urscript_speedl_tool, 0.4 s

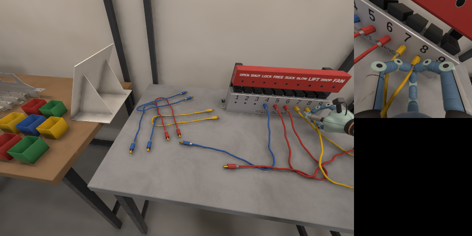R 581 400 488, -9 38 92, 99 9 6, 7, tips 0 -13 133, 10 6 132, -10 6 133. Base. Camera 1318, 0 66 75, 100 0 0

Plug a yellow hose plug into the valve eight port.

speedl(in_tool([0.010, 0.005, 0.036, 0.00, 0.00, 0.00]), a=5)
rq_move(255)
set_thumb([0.000, 0.002, -0.004])
set_index([-0.009, -0.007, -0.004])
set_middle([0.004, -0.001, -0.005])
set_base([-0.001, 0.000, -0.002])
